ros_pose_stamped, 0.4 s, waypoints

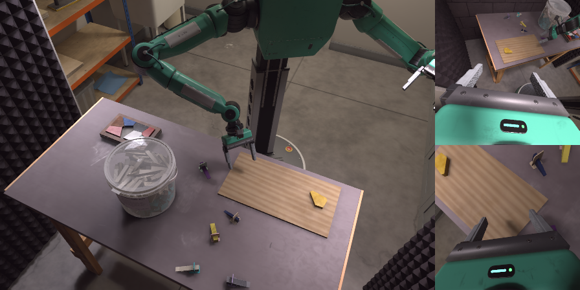R 520 -282 92, 52 16 -84, 27 -96 -1, 95. L 556 317 386, 34 -70 -63, -88 -47 5, 110. Base. Camera 1322 -503 1149, -65 10 -76, 15 99 0
right_pose: {position: {x: 0.5198, y: -0.2816, z: 0.0920}, orientation: {x: -0.950, y: -0.130, z: -0.279, w: 0.045}}
right_gripper: {position: 0.0948}
left_pose: {position: {x: 0.5558, y: 0.3166, z: 0.3858}, orientation: {x: 0.778, y: -0.455, z: 0.358, w: 0.243}}
left_gripper: {position: 0.1100}
base: {forward: 0.0000, left: 0.0000, turn_left: 0.000}

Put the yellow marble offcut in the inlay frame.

right_pose: {position: {x: 0.5721, y: -0.1984, z: 0.0920}, orientation: {x: -0.897, y: -0.336, z: -0.265, w: 0.108}}
left_pose: {position: {x: 0.5558, y: 0.3167, z: 0.3857}, orientation: {x: 0.778, y: -0.455, z: 0.358, w: 0.243}}
